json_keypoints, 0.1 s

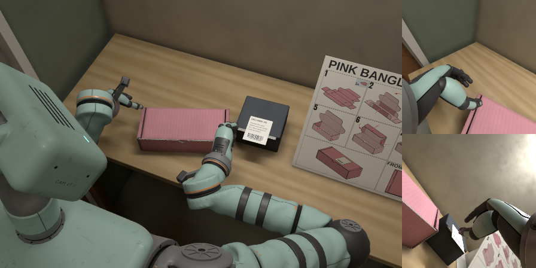R 479 -143 904, 69 -12 -71, 72 15 67, 7, tips 13 25 105, 13 53 105, 5 37 62. L 488 142 888, 52 -43 -73, -36 -89 27, 40, tips 13 -13 105, 18 -66 105, 4 -66 105. Base. Camera -44 -327 1743, 49 26 -83, 40 -92 -5
{"right": {"points": [396.1, -129.1, 989.7, 468.9, -145.2, 894.6, 488.8, -141.2, 913.2], "thumb": [12.7, 24.8, 104.6], "index": [13.3, 53.0, 105.4], "middle": [4.9, 36.7, 62.0]}, "left": {"points": [424.7, 194.1, 976.0, 476.8, 115.2, 896.2, 498.3, 168.8, 879.8], "thumb": [12.6, -12.9, 104.6], "index": [18.1, -65.6, 105.2], "middle": [3.6, -65.6, 105.2]}, "base": [0.0, 0.0, 0.000]}

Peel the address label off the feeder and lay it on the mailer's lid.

{"right": {"points": [388.6, -146.0, 974.8, 472.1, -166.7, 890.0, 489.7, -164.5, 911.3], "thumb": [12.8, 24.7, 104.7], "index": [13.2, 53.4, 105.5], "middle": [4.9, 36.7, 61.9]}, "left": {"points": [424.8, 194.2, 975.8, 476.8, 115.2, 896.0, 498.4, 169.1, 879.6], "thumb": [12.2, -13.4, 104.7], "index": [18.1, -65.5, 105.2]}, "base": [0.2, -0.1, 0.000]}
